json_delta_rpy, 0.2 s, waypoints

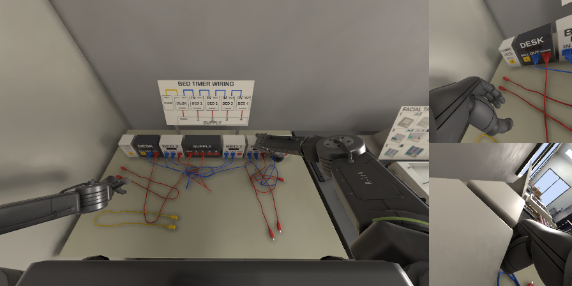R 574 -327 47, 8 -9 -99, 11 -99 10, 10, tips 14 28 104, 18 50 107, 3 49 106, -10 41 101, -23 42 92. L 360 380 133, 10 -10 -99, -71 -71 0, 28, tips 13 -19 104, 17 -60 105, 3 -59 105, -11 -60 102, -23 -62 91. Base. Head 0 50. Camera 129 1 704, 64 0 -77, 0 -100 0

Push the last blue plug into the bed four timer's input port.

{"right": {"position": {"x": 8.2, "y": 0.7, "z": 0.5}, "rotation": {"roll": 0.0, "pitch": -1.2, "yaw": 0.0}, "grip": 0.00, "thumb": {"thumb_x": 5.0, "thumb_y": 40.0, "thumb_z": -23.0}, "index": {"index_x": -2.4, "index_y": -26.9, "index_z": -13.0}, "middle": {"middle_x": 1.0, "middle_y": -13.8, "middle_z": -7.0}, "ring": {"ring_x": 0.3, "ring_y": -2.6, "ring_z": -1.0}, "little": {"little_x": 0.0, "little_y": -0.2, "little_z": 0.0}}, "left": {"position": {"x": 0.2, "y": 0.0, "z": -0.1}, "thumb": {"thumb_x": -0.1, "thumb_y": -0.1, "thumb_z": 0.0}, "index": {"index_x": 0.0, "index_y": 0.1, "index_z": 0.0}, "middle": {"middle_x": 0.0, "middle_y": -0.4, "middle_z": -0.5}, "ring": {"ring_x": 0.0, "ring_y": -0.1, "ring_z": 0.0}, "little": {"little_x": 0.0, "little_y": -0.1, "little_z": 0.0}}, "base": {"forward": 0.0, "left": -0.1, "turn_left": 0.0}, "head": {"pan": -0.1, "tilt": 0.0}}
